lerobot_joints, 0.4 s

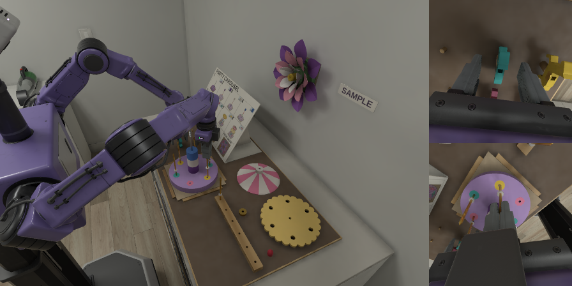R joints 128 15 50 80 -22 -88 114, 552 -81 171, 0 -1 -100, -69 -73 1, 5. L joints 137 -11 -1 94 25 -50 97, 536 196 52, 0 0 -100, -100 8 0, 57. Torso joints 741. Camera 280 -686 755, 35 70 -63, 89 -45 -1
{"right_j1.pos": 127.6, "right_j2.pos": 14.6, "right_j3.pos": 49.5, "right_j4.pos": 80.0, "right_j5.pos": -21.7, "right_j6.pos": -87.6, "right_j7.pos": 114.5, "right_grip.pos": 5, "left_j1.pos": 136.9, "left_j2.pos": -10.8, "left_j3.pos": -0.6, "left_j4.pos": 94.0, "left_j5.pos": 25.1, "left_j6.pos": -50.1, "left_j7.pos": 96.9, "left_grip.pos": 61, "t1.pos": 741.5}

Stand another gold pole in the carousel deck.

{"right_j1.pos": 127.4, "right_j2.pos": 14.1, "right_j3.pos": 49.7, "right_j4.pos": 79.9, "right_j5.pos": -21.7, "right_j6.pos": -87.2, "right_j7.pos": 114.6, "right_grip.pos": 0, "left_j1.pos": 136.9, "left_j2.pos": -10.7, "left_j3.pos": -0.6, "left_j4.pos": 94.0, "left_j5.pos": 25.1, "left_j6.pos": -50.1, "left_j7.pos": 96.9, "left_grip.pos": 61, "t1.pos": 741.1}
